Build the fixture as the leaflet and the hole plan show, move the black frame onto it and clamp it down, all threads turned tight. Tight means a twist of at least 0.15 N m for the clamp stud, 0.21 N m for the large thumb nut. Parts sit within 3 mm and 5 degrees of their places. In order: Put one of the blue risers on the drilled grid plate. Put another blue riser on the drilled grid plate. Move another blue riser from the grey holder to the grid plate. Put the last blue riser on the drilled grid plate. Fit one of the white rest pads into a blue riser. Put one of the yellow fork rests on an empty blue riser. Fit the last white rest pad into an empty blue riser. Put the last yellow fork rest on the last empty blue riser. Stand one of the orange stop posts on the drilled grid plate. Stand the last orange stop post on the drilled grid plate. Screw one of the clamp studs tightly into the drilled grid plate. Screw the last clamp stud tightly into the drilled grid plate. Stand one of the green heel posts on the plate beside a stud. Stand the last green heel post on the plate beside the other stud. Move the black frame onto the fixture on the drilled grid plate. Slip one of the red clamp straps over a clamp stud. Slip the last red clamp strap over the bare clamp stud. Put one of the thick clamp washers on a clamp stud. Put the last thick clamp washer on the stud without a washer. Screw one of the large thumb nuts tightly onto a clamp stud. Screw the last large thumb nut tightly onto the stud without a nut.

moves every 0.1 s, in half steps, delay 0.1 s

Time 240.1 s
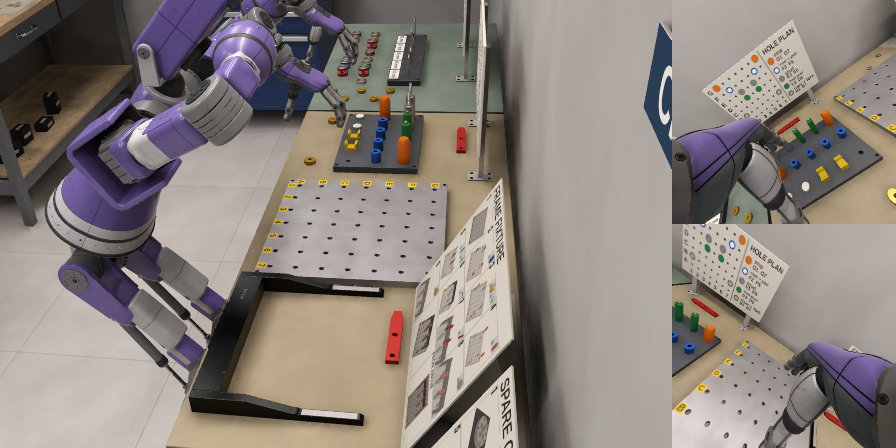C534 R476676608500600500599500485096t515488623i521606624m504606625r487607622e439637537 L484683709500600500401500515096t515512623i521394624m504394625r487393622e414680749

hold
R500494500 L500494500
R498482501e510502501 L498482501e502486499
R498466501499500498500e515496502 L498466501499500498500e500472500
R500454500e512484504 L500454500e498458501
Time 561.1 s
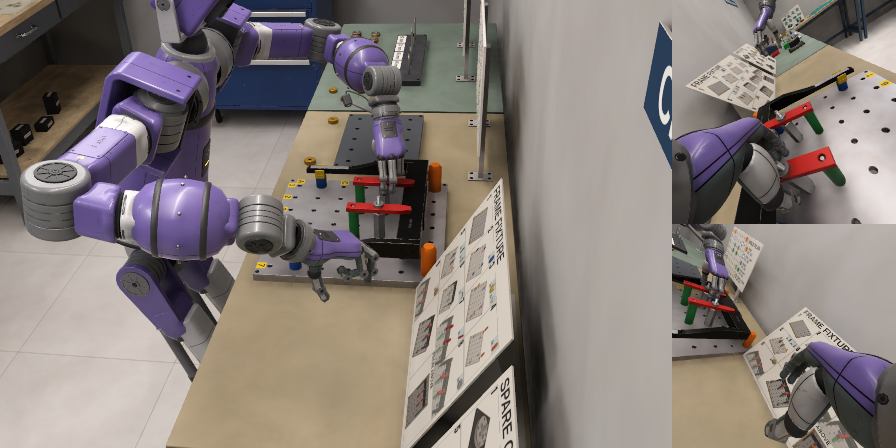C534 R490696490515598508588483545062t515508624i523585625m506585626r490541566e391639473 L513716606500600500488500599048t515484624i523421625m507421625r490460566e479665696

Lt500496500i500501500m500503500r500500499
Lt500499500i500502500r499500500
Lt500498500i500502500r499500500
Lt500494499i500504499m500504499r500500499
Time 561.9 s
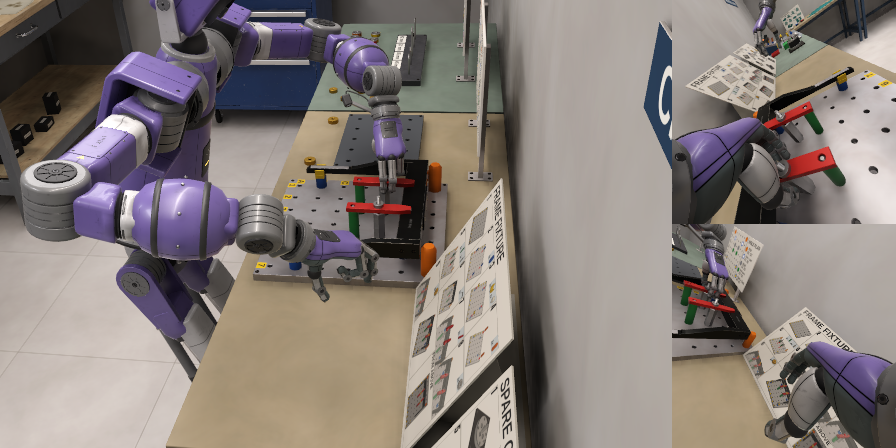C534 R490696490515598508588483545062t515508624i523585625m506585626r490541566e391639473 L513716606500600500489500599041t515481624i524425625m507425625r490460566e479665696

L495446508500506500500t500501500
L486434523500512500500
L472446546500516500500
L457482571501518502500
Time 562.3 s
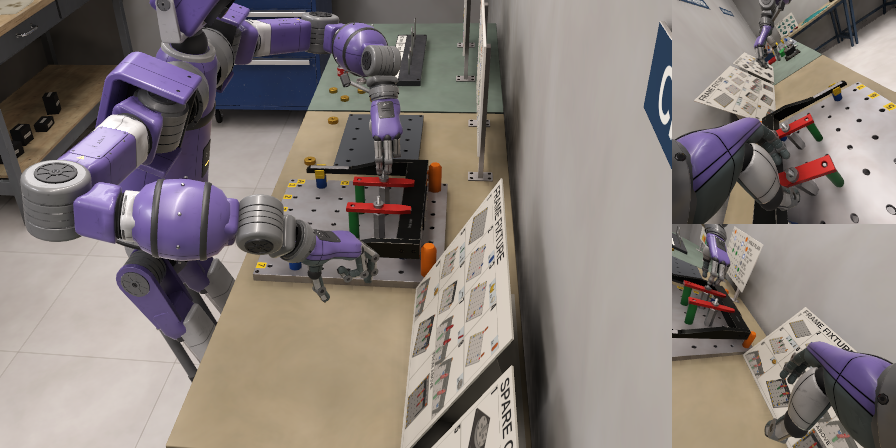C534 R491696490515598508588483545062t515508624i523585625m506585626r490541566e391639473 L511704609501600500495500600043t515482624i524424625m507425625r490460566e478661698

L446508587501516502500
L443516591498516501500
L443520591498516501500
L443524591501516502500
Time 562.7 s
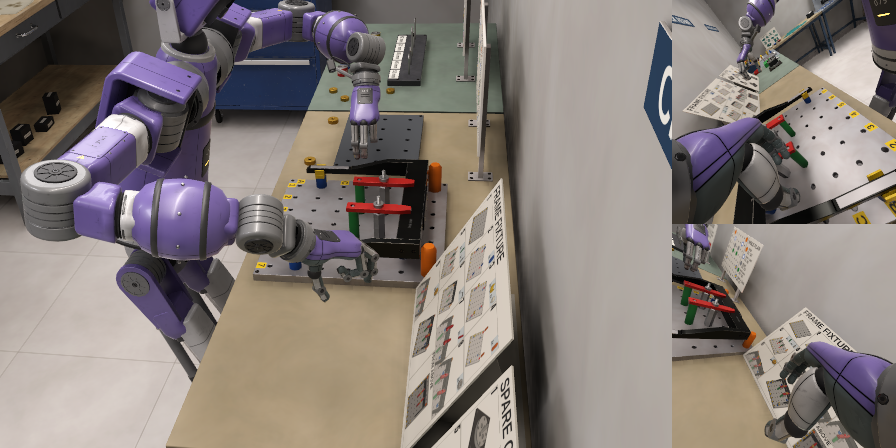C534 R490696490515598508588483545062t515508624i523585625m506585626r490541566e391639473 L499705628501600499508501600043t515482624i524424625m507425625r490460566e464657710

L444528588501516502500
L443532591501516502500
L445536590501516502500
L446540587501516502500
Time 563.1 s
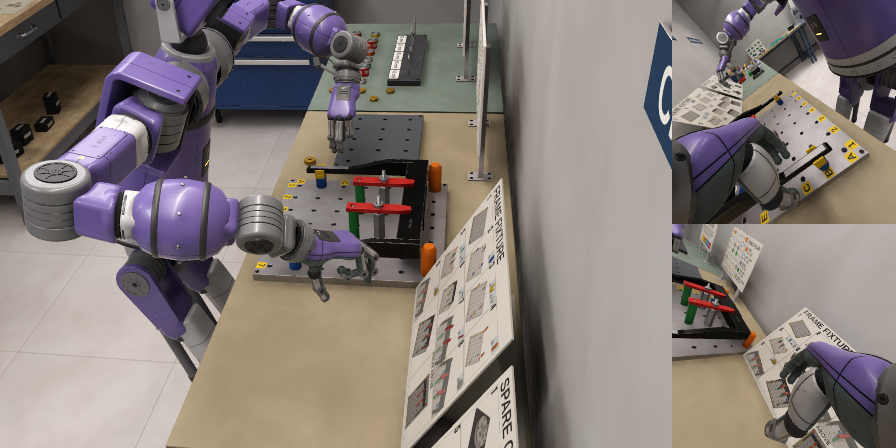C534 R490696490515598508588483545062t515508624i523585625m506585626r490541566e391639473 L487711647501600500520500598043t515482624i524424625m507425625r490460566e445649719

L446544585501516502500
L446548585501516502500
L448548583500516500500e455478504
L450548582502516499500
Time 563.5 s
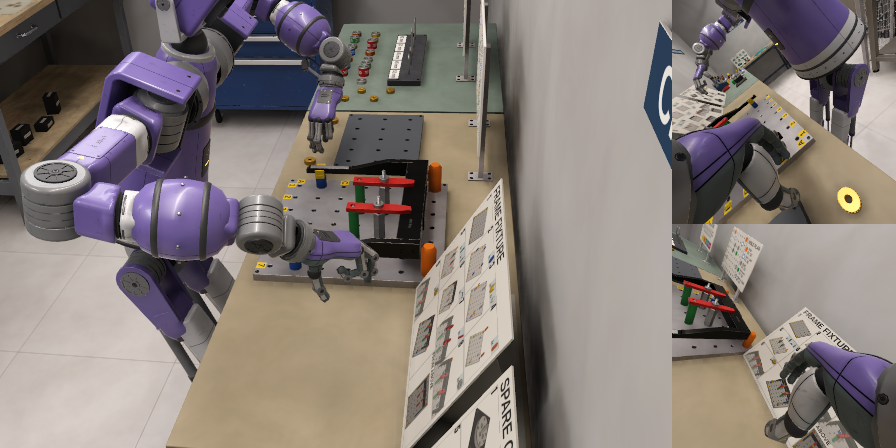C534 R490696490515598508588483545062t515508624i523585625m506585626r490541566e391639473 L475721666500600499531501595043t515482624i524424625m507425625r490460566e432640722

L459546567502514499500
L472548543501510502500
L488536519501506502500
L497518507
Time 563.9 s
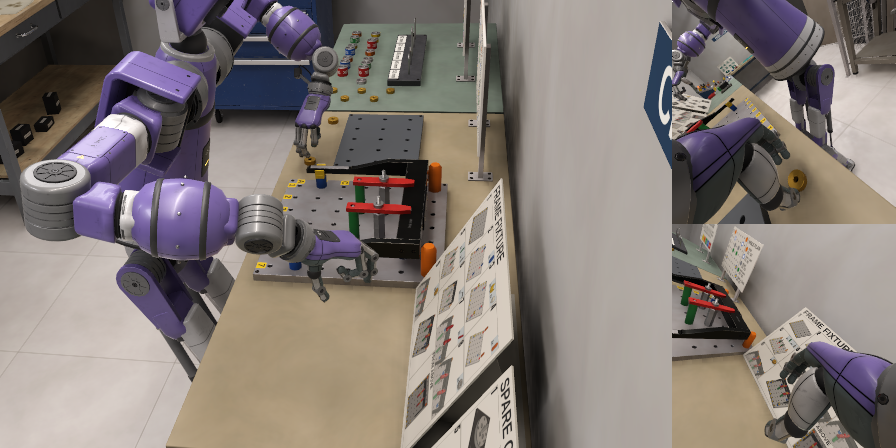C534 R490696490515598508588483545062t515508624i523585625m506585626r490541566e391639473 L467731678500600499539501592043t515482624i524424625m507425625r490460566e427638722

hold
hold
hold
L501510497t500495500i500505500m500505500
L501522494
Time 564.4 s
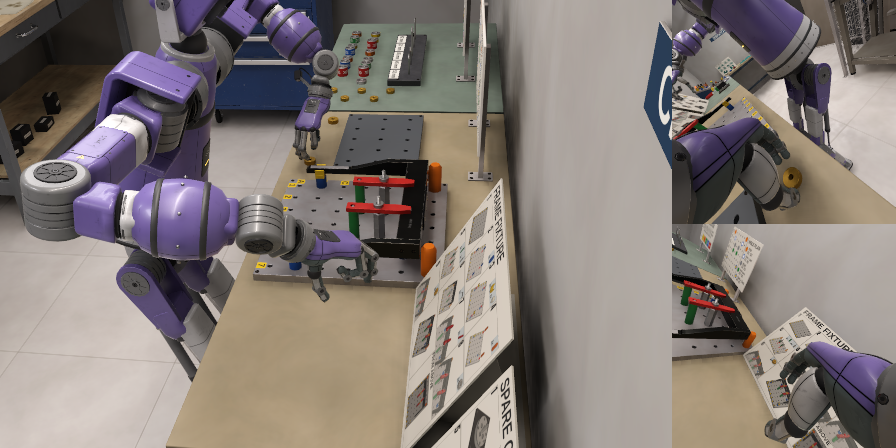C534 R490696490515598508588483545062t515508624i523585625m506585626r490541566e391639473 L467732679500600500540500592043t515482624i524424625m507425625r490460566e428639722

L502526496t500495500i500505500m500505500
L502524499t500496500i500505500m500505500
L500516500t500496500i500505500m500505500
Lt500496500i500505500m500505500
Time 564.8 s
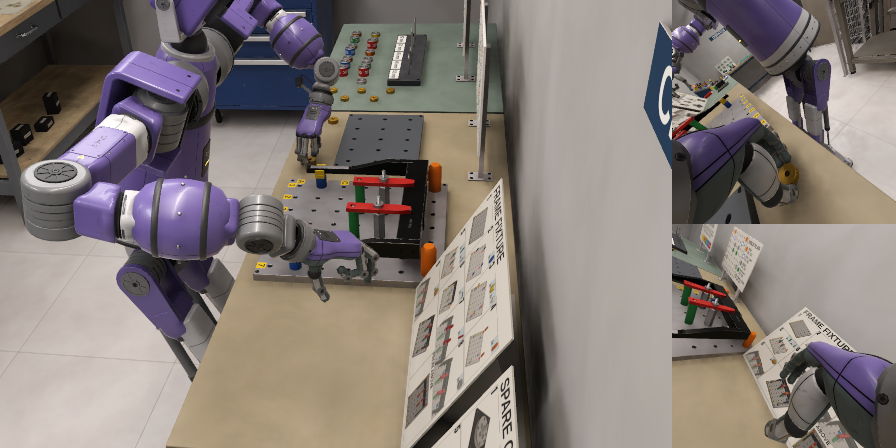C534 R491696490515598508588483545062t515508624i523585625m506585626r490541566e391639473 L468737678500600500540500592032t515477624i524430625m507431625r490460566e431642722

Lt500496500i500505500m499500500
Lt500495500i500505500m500498500
L500502500t500498500i500501500m500501500
Lt500493498i500502499m500504499r500500499
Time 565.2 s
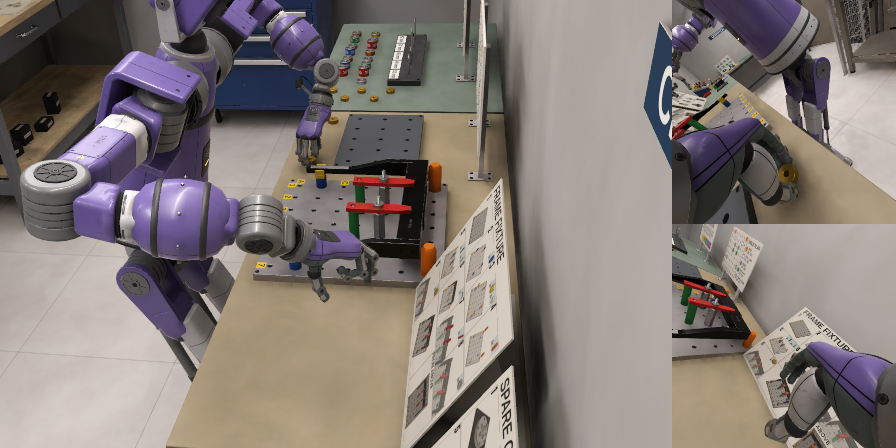C534 R490696490515598508588483545062t515508624i523585625m506585626r490541566e391639473 L468737678500600500540500592027t515475625i524435626m506433625r490460566e431642722

Lt501487497i499505498m500507498r500500497
Lt501484496i499507498m500507498
L500494500r500500497
L501486497i499507498m500507498r500500497
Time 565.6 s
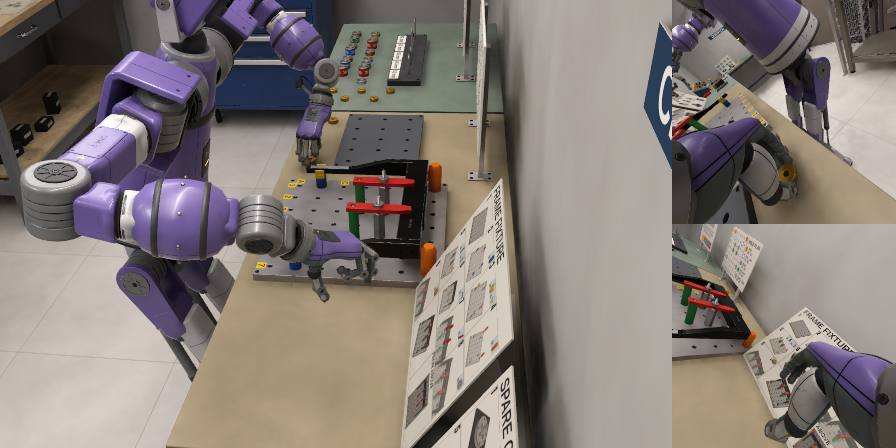C534 R490696490515598508588483545062t515508624i523585625m506585626r490541566e391639473 L468738678500600500540500592024t515474624i524435625m506435625r490460564e431642722

L506468487500496500500
L517452473500492500500i499508498r500500497
L531444451500488500500r500499497
L543444429500484500500
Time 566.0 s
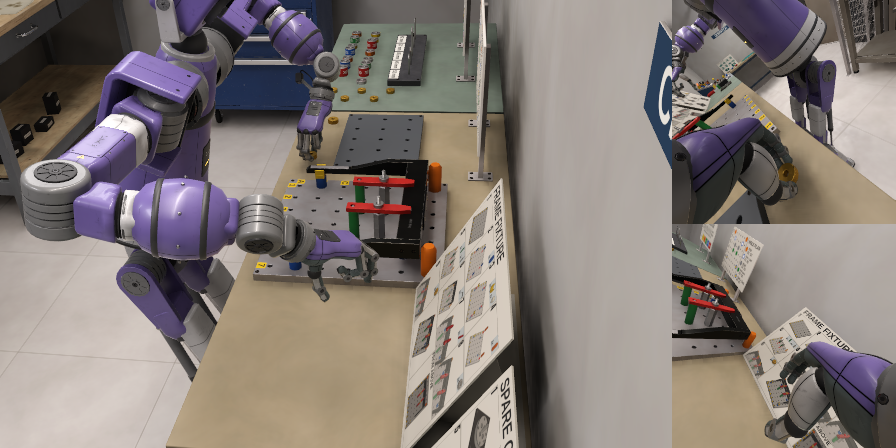C534 R490696490515598508588483545062t515508624i523585625m506585626r490541566e391639473 L469731675500600500537500593023t515473624i524436625m507435625r490460561e429640722

L550448420500484500500r500499497
L552448417498482501500
L552448417497482499500
L550452418499482498500m499507497r500499499
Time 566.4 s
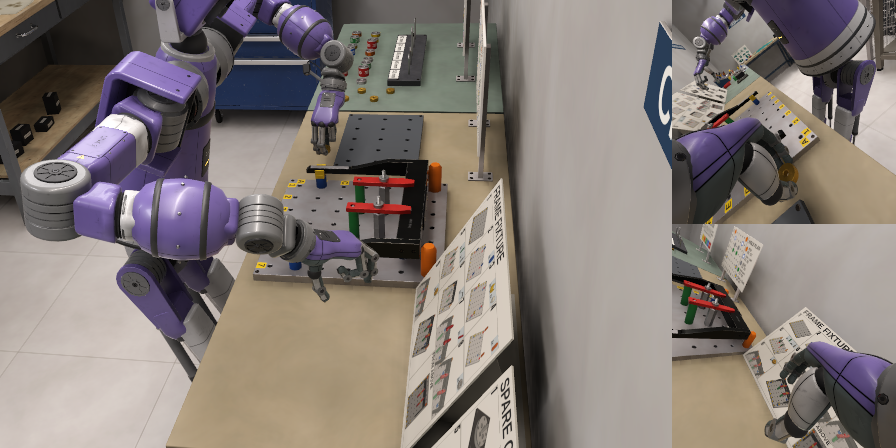C534 R490696490515599508588483545062t515508624i523585625m506585626r490541566e391639473 L480719659500600500525500597023t515473624i524436625m507435625r490458557e435643722

L551456415500482500500
L554458413500482500500
L554464413500484500500
L554470413497484499500e581526460
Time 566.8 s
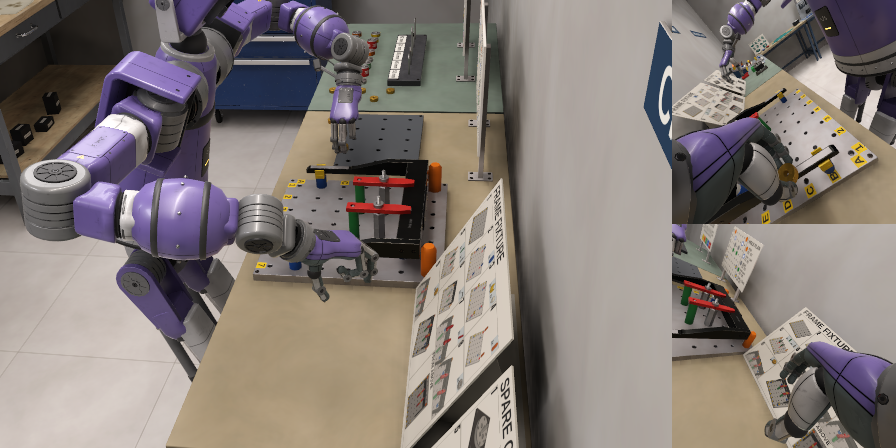C534 R490696490515599508588483545062t515508624i523585625m506585626r490541566e391639473 L491709640500600501512499599023t515473624i524436625m506435625r490458556e450651718

L555472410499482498500
L555474410499482498500
L555478410499482498500
L553482414500484500500
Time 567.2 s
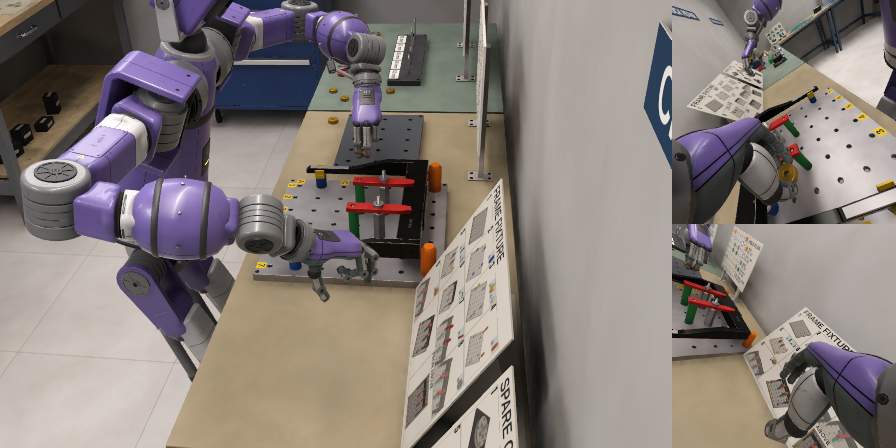C534 R490696490515599508588483545062t515508624i523585625m506585626r490541566e391639473 L503703621500600500500500600023t515473624i524436625m506435625r490457556e468657707

L539502437500486500500
L522518463499490498500
L508518486
L502508499499498498500
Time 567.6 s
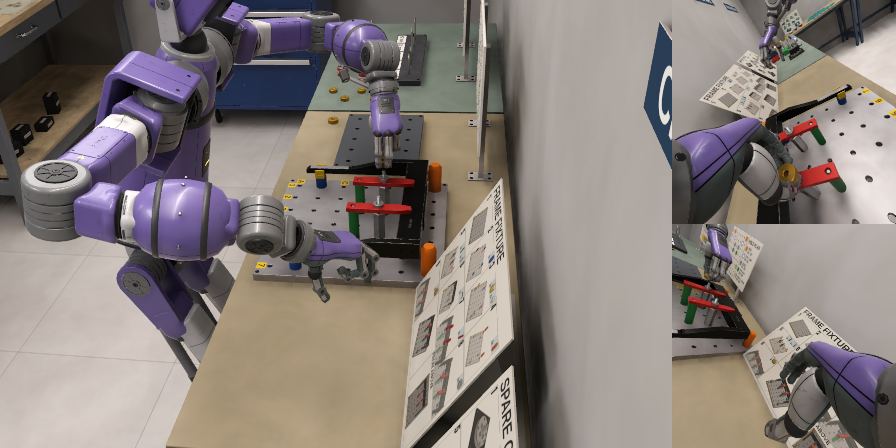C534 R491696490515599508588483545062t515508624i523585625m506585626r490541566e391639473 L512703606500600500490499599023t515473624i524436625m506435625r490457556e479660696

hold
hold
L501508497
L501518497
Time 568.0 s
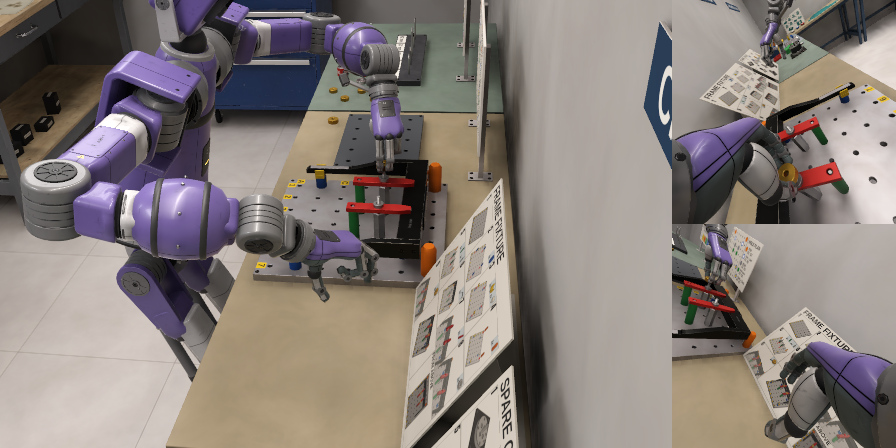C534 R490696490515598508588483545062t515508624i523585625m506585626r490541566e391639473 L512704606500600500489500599023t515473624i524436625m506435625r490457556e479661696

L501522497
L500520500
L500512500
hold
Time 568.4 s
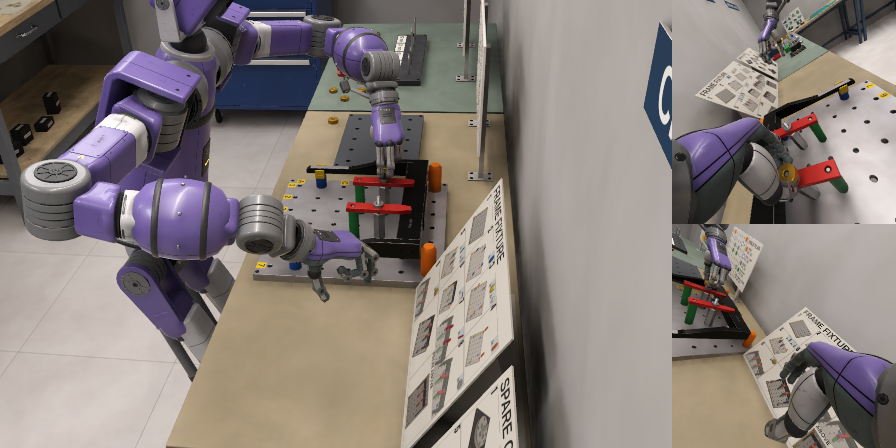C534 R491696490515598508588483545062t515508624i523585625m506585626r490541566e391639473 L513708606500600500489500599023t515473624i524436625m506435625r490457556e479663696

hold
L500504500
Lt502482494i498509497m500508497e503494501
L499502503500504500500t503472490i497514495m500512495
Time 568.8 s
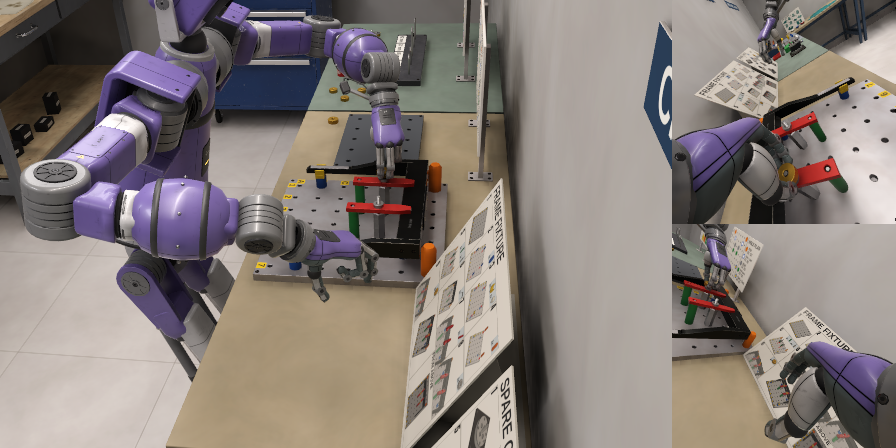C534 R490696490515598508588483545062t515508624i523585625m506585626r490541566e391639473 L513708606500600500489500599023t515474624i524436625m506436625r490457556e479663696

L499502503500512500500t504468487i497516494m500514494
L502502503500544500500t504468488m499515494
L501504502501576502500i498517494r500499500
L501504502501590502500
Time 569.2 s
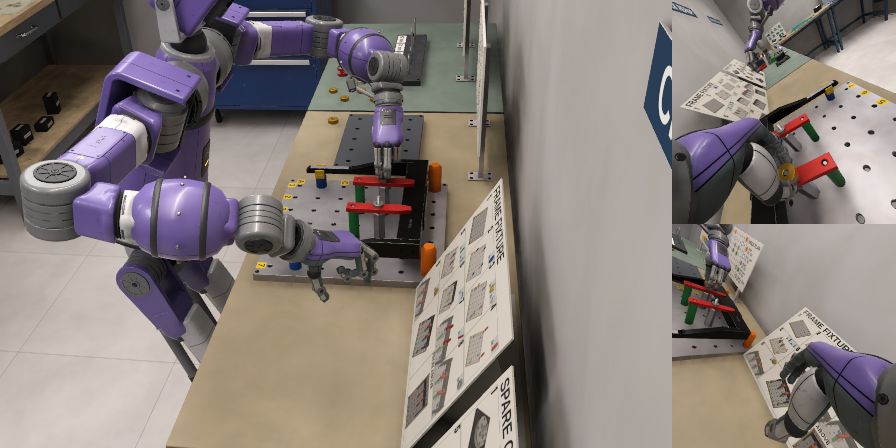C534 R490696490515598508588483545062t515508624i523585625m506585626r490541566e391639473 L513708606500600500511500599022t516472624i523436625m506436625r490457556e481662695

L501502502500594500500
L501502502502594499500
L501502502502594499500e544494422
L501502502502594499500
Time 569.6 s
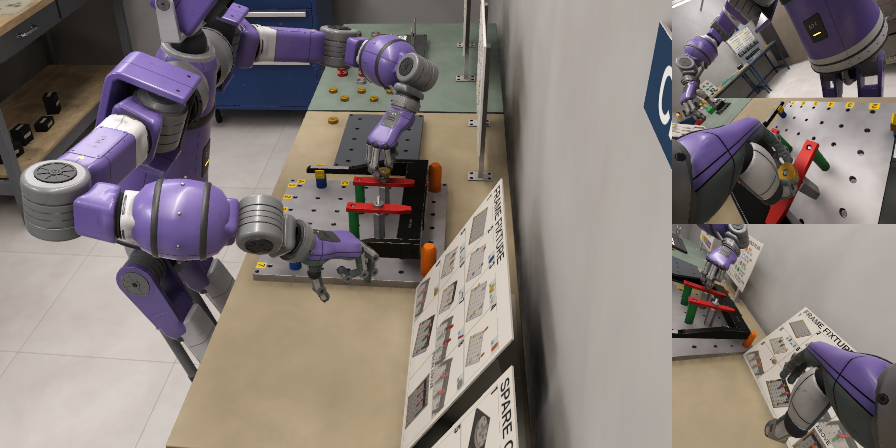C534 R490696490515599508588483545062t515508624i523585625m506585626r490541566e391639473 L513708606500600500573500569021t516472624i524436625m505436625r490457556e490664681

L501502502502594499500t502469488
L500502500503596501500e533468424
L500502500503594501500e533436431
L502502499502592499500e527420437
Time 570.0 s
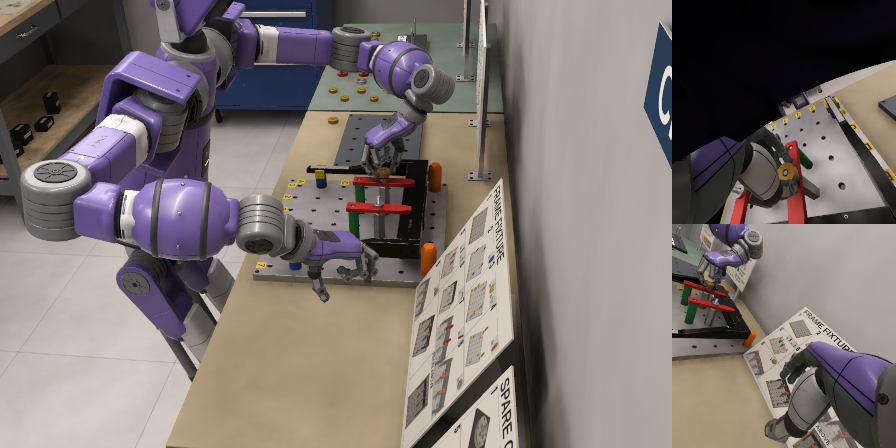C534 R490696490515599508588483545062t515508624i523585625m506585626r490541566e391639473 L513708606500600499600500505021t516472624i524436625m505436625r490457556e497661665

L500502500502586499500e518422442
L501502502500554500500
Le502484487
Lt501469488
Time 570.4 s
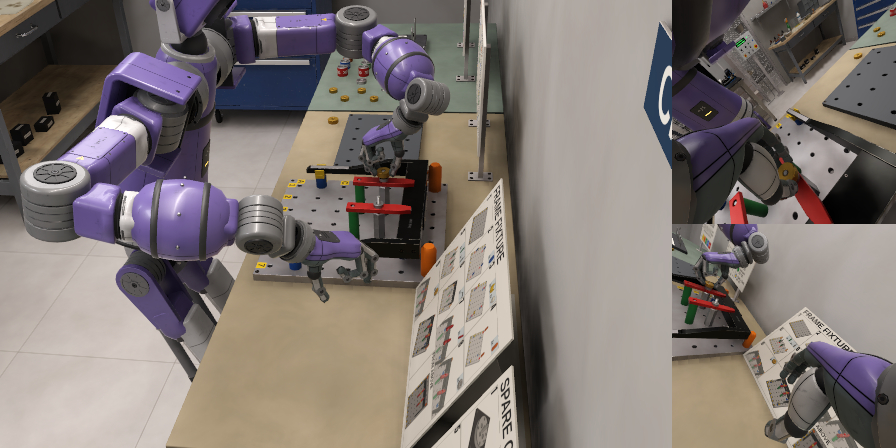C534 R490696490515598508588483545062t515508624i523585625m506585626r490541566e391639473 L513708606500600500590500456021t516472624i524436625m505436625r490457556e501647654

hold
Lt501476492i498513496m500511496
L500506500t501492498i499504499m500504499
L500510500t501500500i500499500m500499500
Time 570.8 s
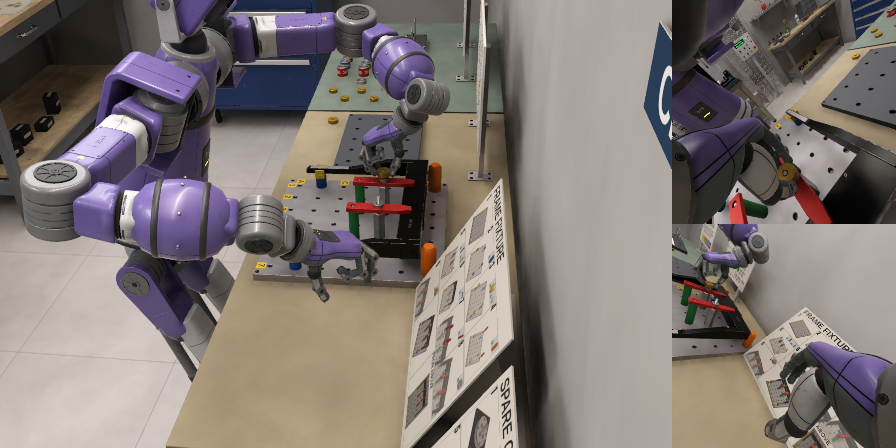C534 R490696490515598508588483545062t515508624i523585625m506585626r490541566e391639473 L513708606500600500590500456022t515472624i524436625m505436625r490457556e501646654

L500510500t501501500i500498500
L500508500500498500500t500501500i500498500m500498500
L500502500500496500500t500502500i500498500m500498500
L500500500500486500500t500505500i500495500m500495500r500501501
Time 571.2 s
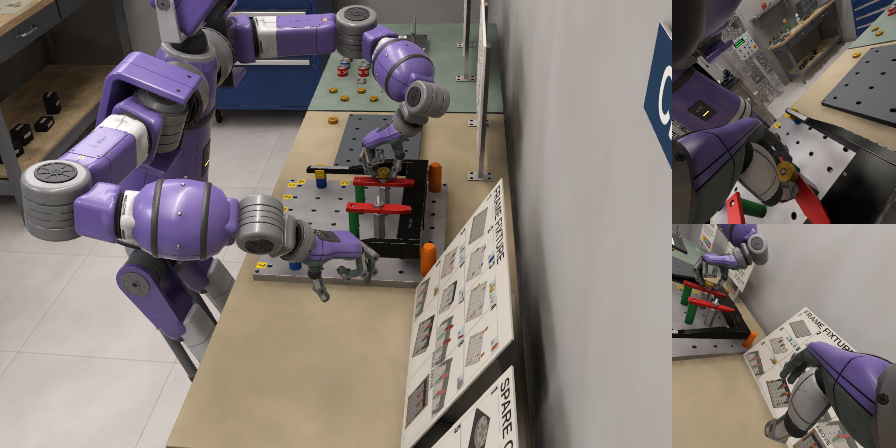C534 R491696490515598508588483545062t515508624i523585625m506585626r490541566e391639473 L513710606500600500590500457027t516475624i524434625m505434625r490457556e501646654

L500500500500450500500m501495500r500502505
L501500502500414500500t499502500r500501505e490506553
L499502503500400500500i499498500r500501505
L499500503500396500500r500501505e477502582
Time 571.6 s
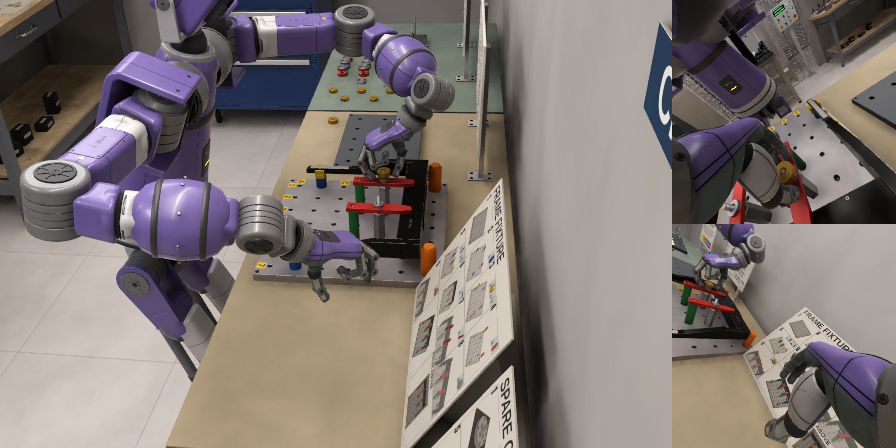C534 R491696490516598508588483545062t515508624i523585625m506585626r490541566e391639473 L513710606500600500600500500035t515479624i524429625m506428625r490458561e500648660

L500500500500396500500
L500498500499392498500r500501503e465494592
L500500500497394499500
L498498501497394499500e453486585
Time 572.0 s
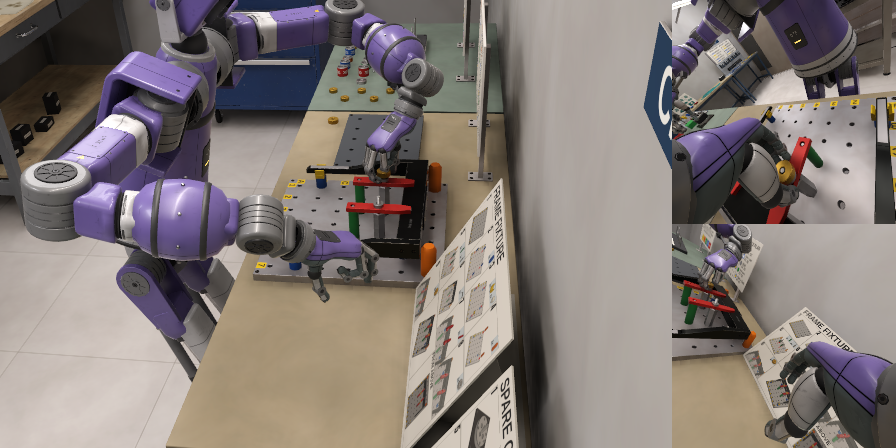C534 R491696490515598508588483545062t515508624i523585625m506585626r490541566e391639473 L513710606501600501571499571035t515478624i523428625m506428625r490460565e494647677

L498498501497396499500r500500501
L500498500497400499500e459464556
L500500500497414499500
L499498498497430499500e481462519
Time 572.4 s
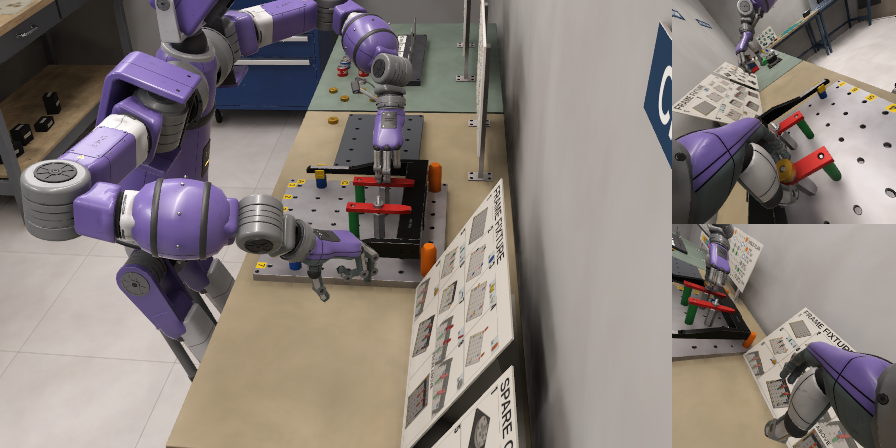C534 R490696490516598508588483545062t515508624i523585625m506585626r490541566e391639473 L513710607500600501503499600035t515478624i523428625m506428625r490460566e485643692

L497500499498436501500
L497498499500438500500e493474507
L497500499500436500500
L499498498500436500500
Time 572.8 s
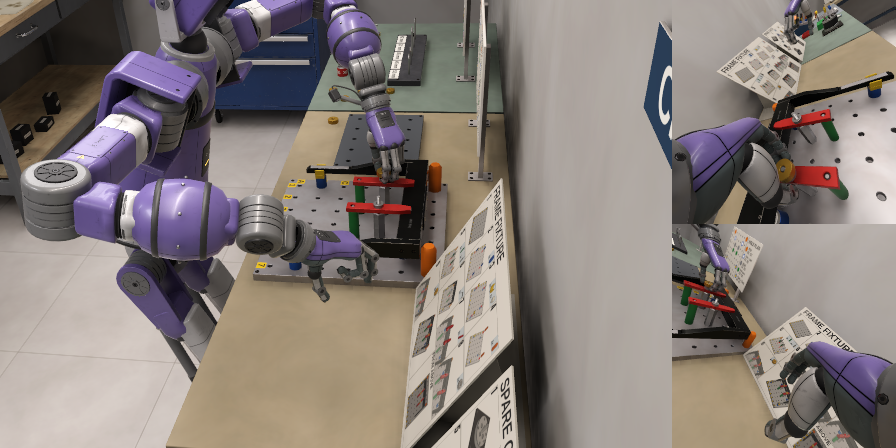C534 R490696490515599508588483545062t515508624i523585625m506585626r490541566e391639473 L512710607500600501456499590035t515478624i523428625m506428625r490460566e482636695

L500500500500428500500
L502500499499412498500e524524474
L502500496499400498500
L502498496499396498500e551518426
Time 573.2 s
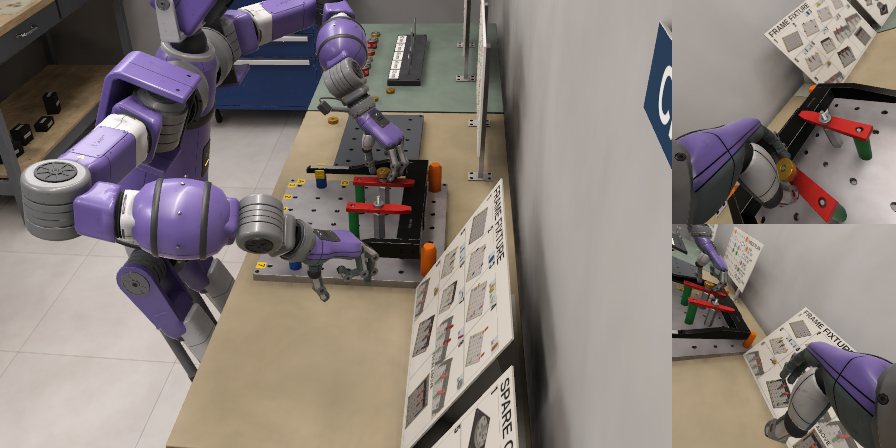C534 R490696490515598508588483545062t515508624i523585625m506585626r490541566e391639473 L512710607499600500413500549035t515478624i523428625m506428625r490460566e484640693

L502500499502394499500
L500500500503396501500e550518401
L499502498503396501500e543514398
L499502498503396501500e535486396
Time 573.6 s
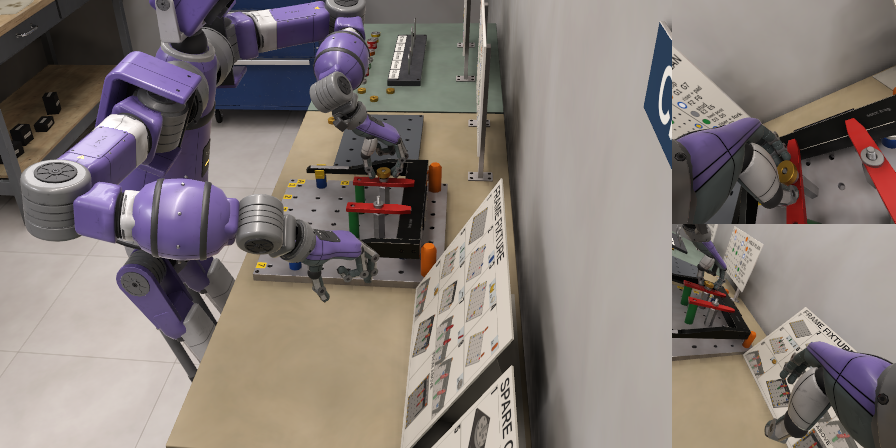C534 R490696490515599508588483545062t515508624i523585625m506585626r490541566e391639473 L513710606500600499403499474035t515478624i523428625m506428625r490460566e495644676

L499500498503410501500e524466408
L499498498503452501500
L498498501503484501500
hold
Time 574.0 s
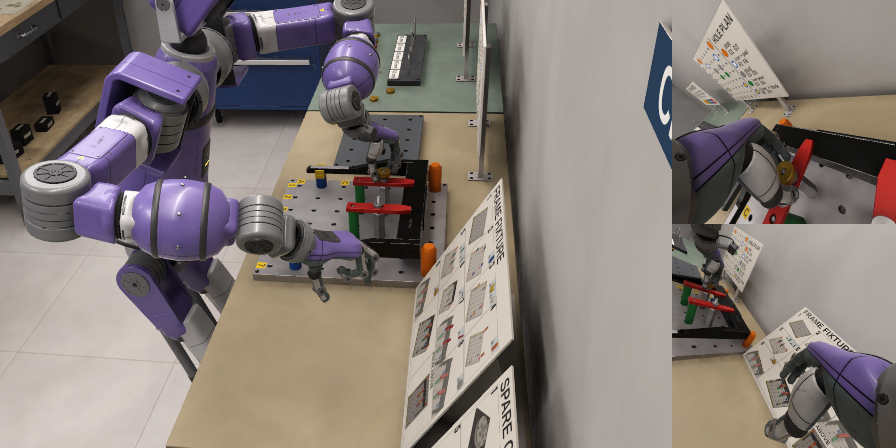C534 R490696490515598508588483545062t515508624i523585625m506585626r490541566e391639473 L512710606500600500429500430035t515478624i523428625m506428625r490460566e500641660

L500500500
Lt500495500i500504500m500504500e501492497
Li500505500m500505500
Lt500495500e500482496
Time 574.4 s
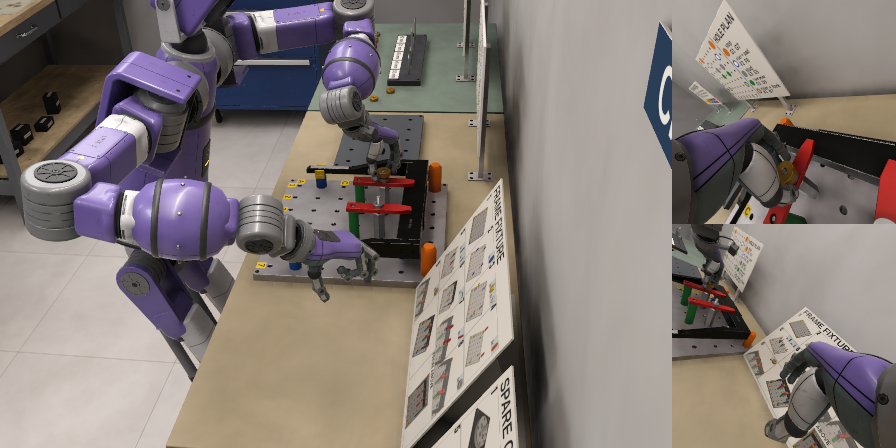C534 R490696490515598508588483545062t515508624i523585625m506585626r490541566e391639473 L513710606500600500429500429032t515476624i523430625m506430625r490460566e500640659

L500500500500502500500t500496500i500505500m500505500
L500500500500504500500t500501500i500505500m500505500e499484498
L500500500500508500500i500501500m500505500e499486506
L500500500498526501500t501489497i499504498m500503498r500500499e495488515
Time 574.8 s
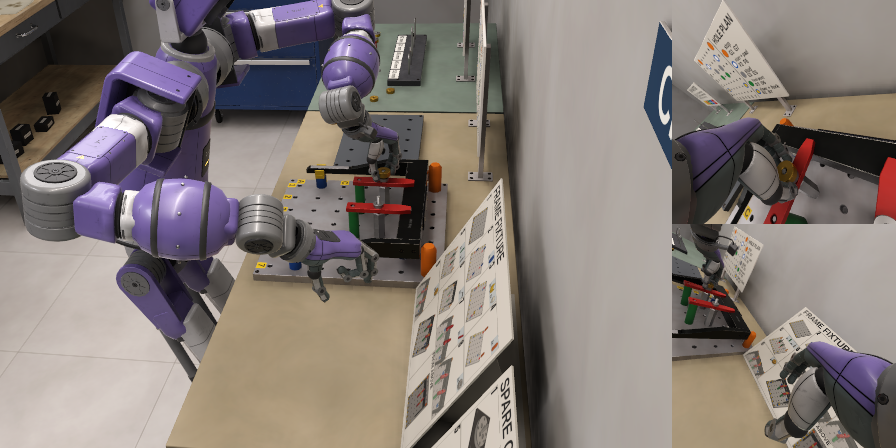C534 R490696490515598508588483545062t515508624i523585625m506585626r490541566e391639473 L513710606500600500428500431026t515475625i524434626m506435626r490460566e500637658

L500502500498562501500t502476493i499510496m500509495r500500497
L500500500500592500500t502472491i499513496m500511495
L500498500500602500500t502476493i499512497m500510496r500500497
L500498500500604500500t502474491i498513496m499512495r500500497
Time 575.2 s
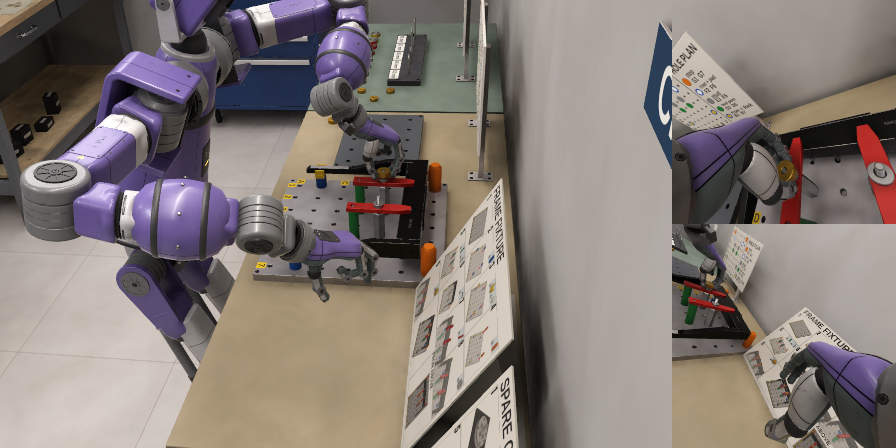C534 R490696490515598508588483545062t515508624i523585625m506585626r490541566e391639473 L512710606500600501403500475022t515472624i524434625m506436625r490460563e498634667

L500500500498604501500t503471489i497515495m499514494e452490598
L499500503498604501500t503470488i497516495r500500497
L499500503498606501500r500499497e451480570
L498500501498594501500
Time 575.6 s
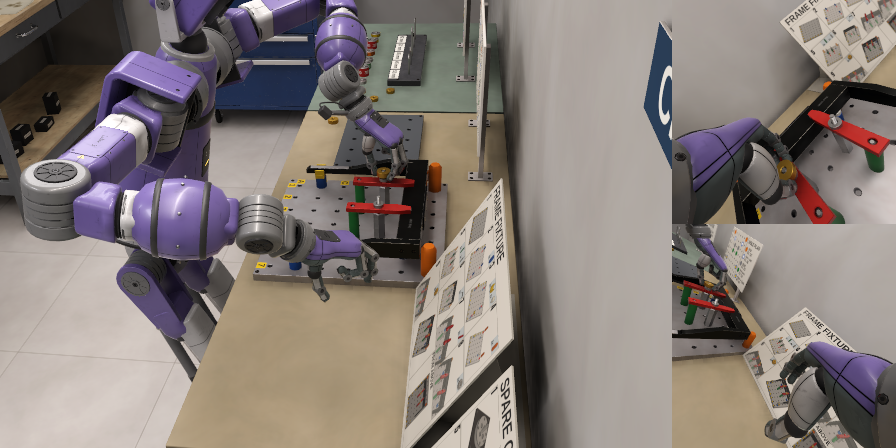C534 R491696490515598508588483545062t515508624i523585625m506585626r490541566e391639473 L512710606500600501414499551021t516471624i524434625m505436625r490459560e488632687

L498498501498568501500r500499497
L498500501498546501500e494464494
L498500501498536501500
L498500501501534502500t501472489i498517494r500499499
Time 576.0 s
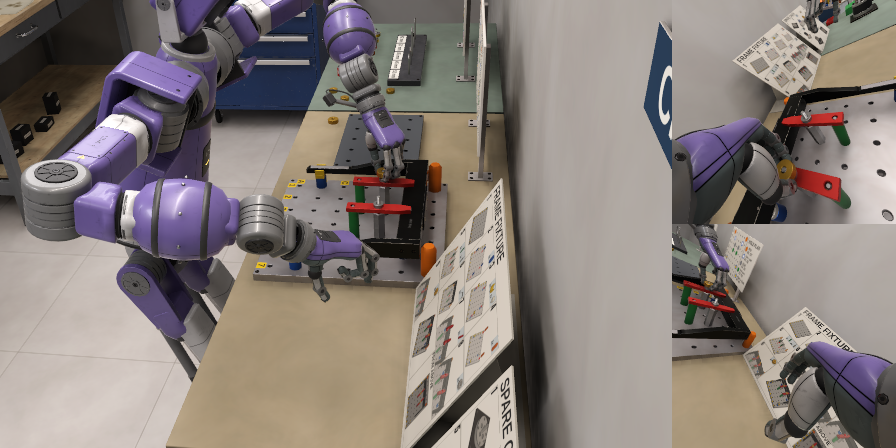C534 R491696490515598508588483545062t515508624i523585625m506585626r490541566e391639473 L513710606501600500448500585021t516471624i524434625m505435625r490458557e483626691

L498500501501536502500e508452463
L500500500501536502500e505486485
L500498500500536500500
L500498500500538500500e501568532
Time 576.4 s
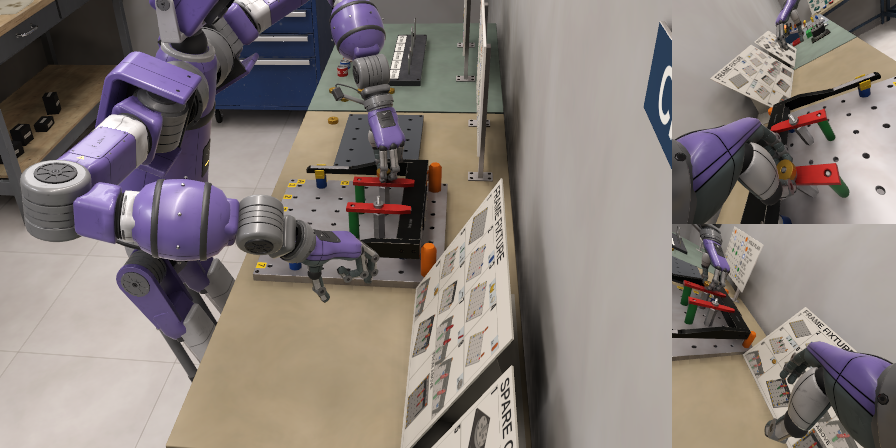C534 R490696490515598508588483545062t515508624i523585625m506585626r490541566e391639473 L513710606500600500473500596021t515471624i525434625m505435625r490457556e484619686

L500500500501540502500e502574529
L500498500500540500500
L499500503500550500500e508556502
L499500503502574499500
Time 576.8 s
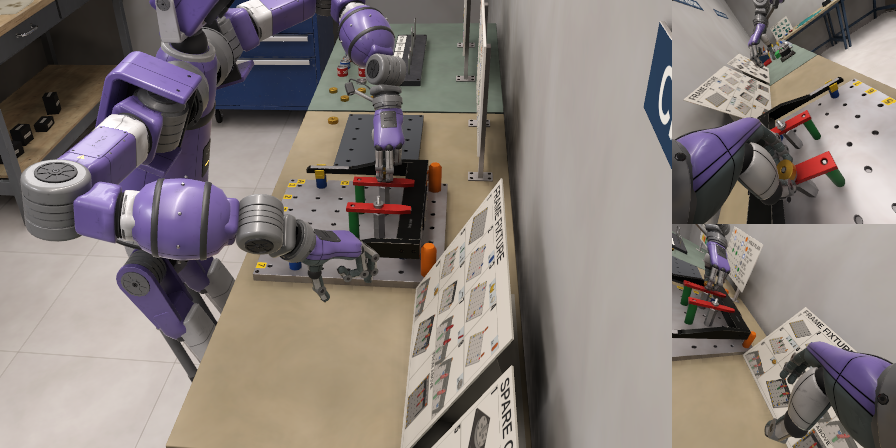C534 R491696490515598508588483545062t515508624i523585625m506585626r490541566e391639473 L513710606500600500503500600021t515471624i525434625m505435625r490457556e485633691

L501500502500596500500
L500500500500606500500e544526431
L500498500500606500500
L500498500502606499500e542508411
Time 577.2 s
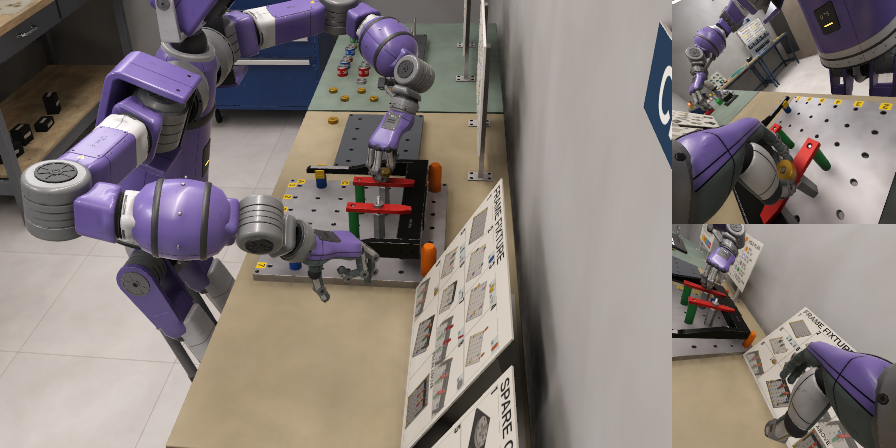C534 R491696490515599508588483545062t515508624i523585625m506585626r490541566e391639473 L513710606500600500567500575021t514471624i525435625m505435625r490457556e491642683

L498498501502606499500t504472489i496517494m500515493
L498498501502606499500e528498412
L498498501502604499500e520486415
L498498501502604499500e514482423
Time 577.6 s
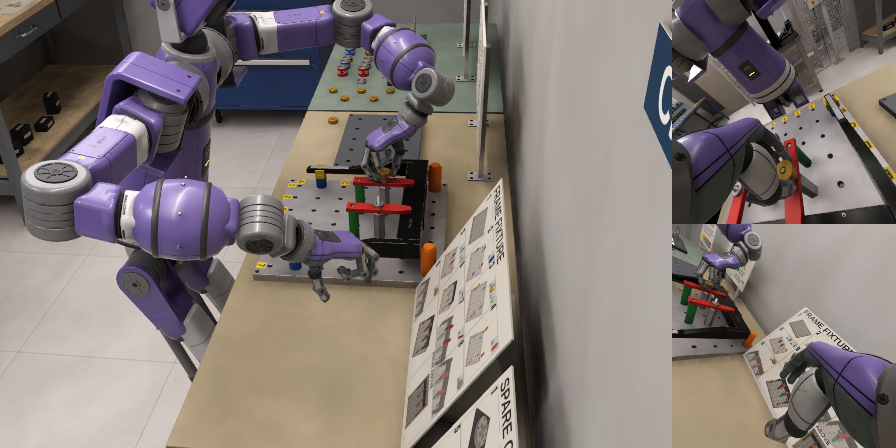C534 R491696490515599508588483545062t515508624i523585625m506585626r490541566e391639473 L513710606500600499600500505022t515471624i523434625m505435625r490457556e499644664

L498498501503588501500
L499498503503548501500
hold
hold
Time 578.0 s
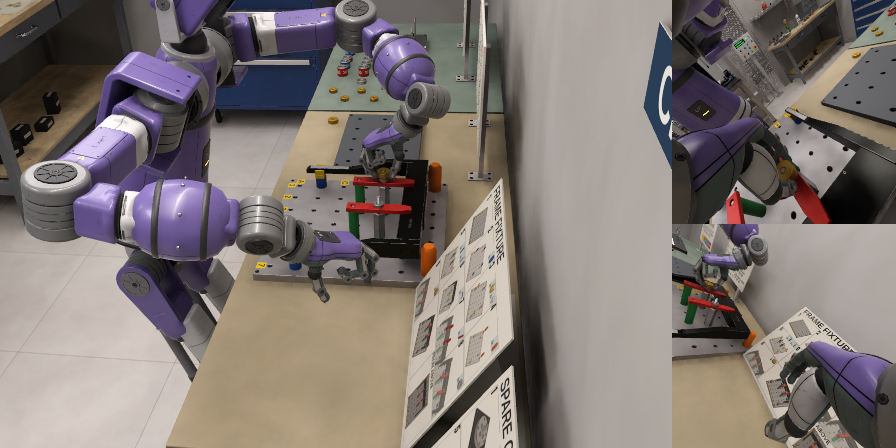C534 R491696490515598508588483545062t515508624i523585625m506585626r490541566e391639473 L513710606499600500590501455022t515472624i523435625m505436625r490457556e501642652

hold
Lt501481494i499510497m501508497
L499498503t500497500i500502500m500502500
Lt500501500i500499500m500499500
L501498502499498498500t500501500i500498500m500499500
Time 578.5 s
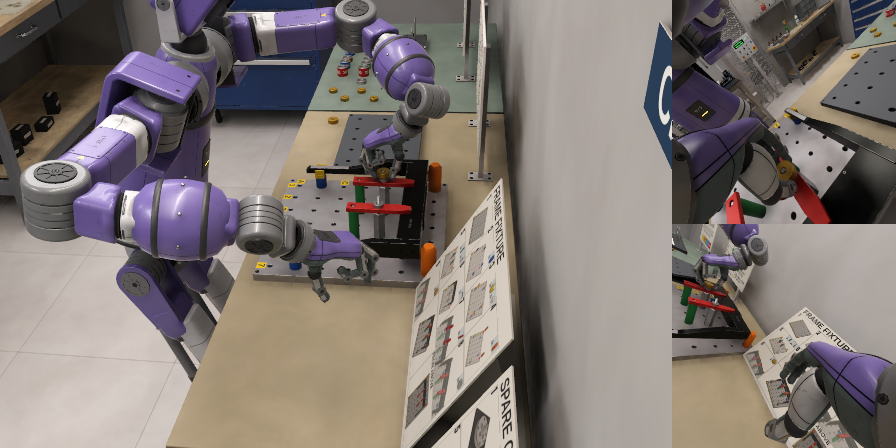C534 R490696490515598508588483545062t515508624i523585625m506585626r490541566e391639473 L513710606500600500590501455023t515473624i524434625m505435625r490457556e501642652

L500500500499494498500t501501499i500498499m500498499
L500500500500486500500t501501500i500497500m500498500
L500500500500452500500t501505500i500495500m500495500r500501503e497500525
L500500500500414500500i500497500m501495500r500501505
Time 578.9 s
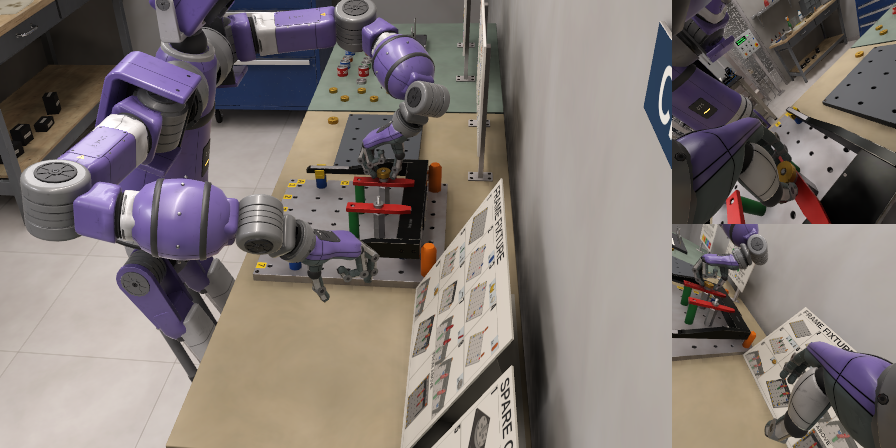C534 R490696490515598508588483545062t515508624i523585625m506585626r490541566e391639473 L513710606500600500592500460028t515475624i524432625m505433625r490457556e501642653

L501500502500398500500t500503500i500498500m501497500r500501505e486502572
L499500503498394501500m501499500r500501506
L500500500497392499500t500499500r500501505e473496589
L500500500498394501500
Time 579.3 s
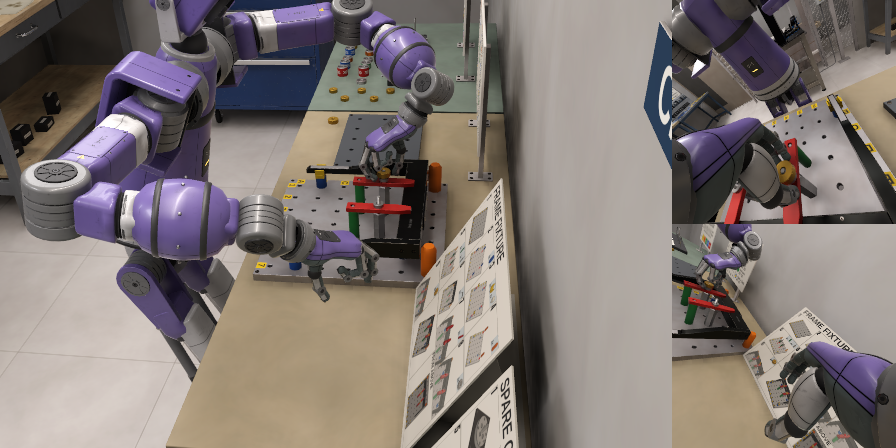C534 R491696490515598508588483545062t515508624i523585625m506585626r490541566e391639473 L513710606500600501596500528035t515479624i523429625m506429625r490459562e498642667

L498498501498392501500e460486588
L498500501499396498500r500500501
L498500501499398498500e457470568
L500500500497402499500
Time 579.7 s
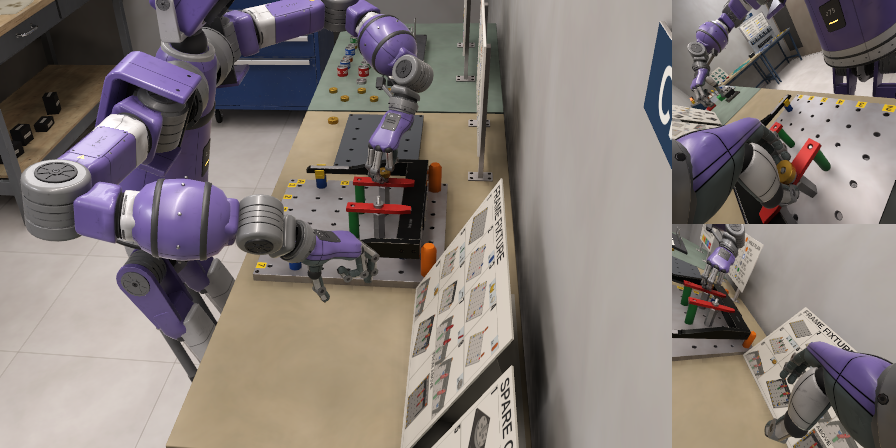C534 R491696490515598508588483545062t515508624i523585625m506585626r490541566e391639473 L513710606500600501548499588035t516478624i523429625m506429625r490459565e490639684

L499498498497418499500e473452526
L499496498497442499500
L499500498497454499500
L498502501500456500500
